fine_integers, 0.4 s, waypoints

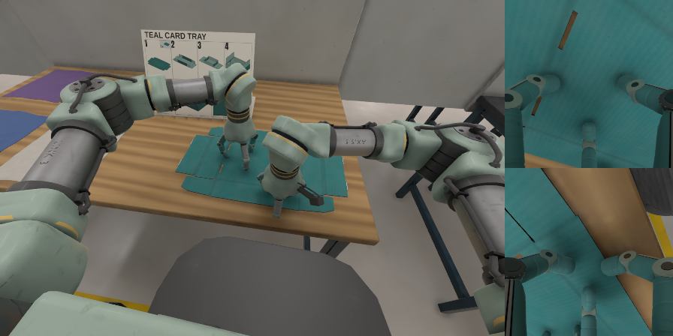R 410 -2 812, 14 -1 -99, -47 88 -7, 34, tips 0 -25 133, 21 12 132, -22 13 132. L 544 134 818, 0 0 -100, 85 -52 -1, 75, tips 0 46 146, 39 -23 147, -39 -22 147. Base. Head 10 48. Camera 103 15 1278, 65 12 -75, 18 -98 0
41044,-156,81217,-7411,29119,-606,3377,0,-2524,13277,2056,1176,13210,-2224,1293,13231,54427,13390,81767,-27369,-15343,55,7493,0,4562,14633,3944,-2286,14651,-3926,-2238,14665,0,0,0,1818,8436

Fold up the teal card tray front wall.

40650,-228,81217,-7451,29124,-547,3475,0,-2579,13204,2134,1201,13228,-2236,1296,13223,54427,13390,81167,-27418,-15280,14,7503,0,4593,14649,3774,-2247,14658,-4115,-2435,14703,-6,-1,0,1818,8436
